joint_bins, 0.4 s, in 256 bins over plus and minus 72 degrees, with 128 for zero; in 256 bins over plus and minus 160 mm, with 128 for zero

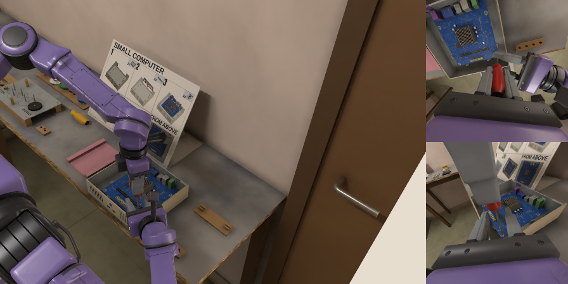R joints 14 73 129 125 137 17 -95, 414 -110 89, 39 87 -31, 91 -41 -1, 36. L joints 112 -4 69 86 91 84 33, 413 -112 158, 0 0 -100, -42 -91 0, 24. Torso joints 754. Base. Camera -56 -701 974, 60 45 -66, 65 -75 8

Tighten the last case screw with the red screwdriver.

128 128 128 128 128 128 128 98 128 128 128 129 128 128 129 32 128 128 128 128
